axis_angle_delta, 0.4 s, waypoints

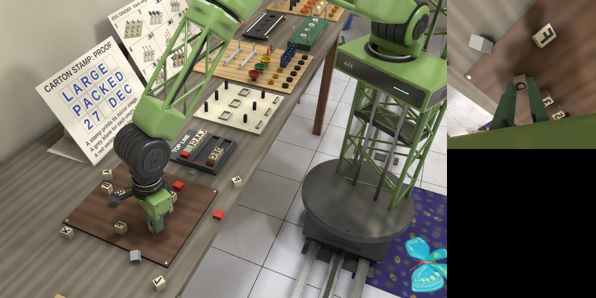R 1012 67 838, 0 0 -100, 5 -100 0, 21. Base. Camera 1262 670 1611, -46 -61 -64, -80 60 0

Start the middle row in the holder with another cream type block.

position: -1.7 -1.0 4.3; rotation: 0.00 -0.03 1.00 1.8; gripper: 1.1
base: 0.0 0.0 0.0
